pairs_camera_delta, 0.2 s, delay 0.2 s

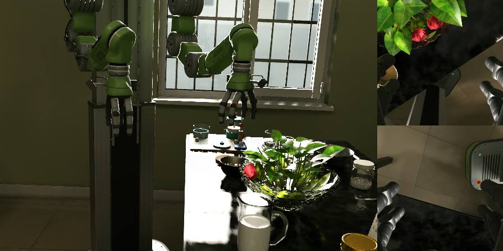R -204 2 1193, -4 97 24, -35 -24 91, 101, tips 18 -58 147, 18 59 147, -18 59 147, -18 -59 147. L 160 -26 1330, -4 97 25, -64 17 -75, 113, tips 18 64 147, 18 -65 147, -18 -65 147, -18 65 147. Base. Camera 1354, 4 -97 -24

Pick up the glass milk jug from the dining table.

R: position x=+0 y=-1 z=+1 rotation rx=-0.1 ry=+0.0 rz=+0.0 grip=+1 thumb thumb_x=+0 thumb_y=+0 thumb_z=+0 index index_x=+0 index_y=+0 index_z=+0 middle middle_x=+0 middle_y=+0 middle_z=+0 ring ring_x=+0 ring_y=+0 ring_z=+0 | L: position x=+0 y=-1 z=+1 rotation rx=-0.1 ry=+0.0 rz=+0.0 grip=+1 index index_x=+0 index_y=+0 index_z=+0 middle middle_x=+0 middle_y=+0 middle_z=+0 ring ring_x=+0 ring_y=+0 ring_z=+0 | base forward=+83 left=-23 turn_left=+0.1
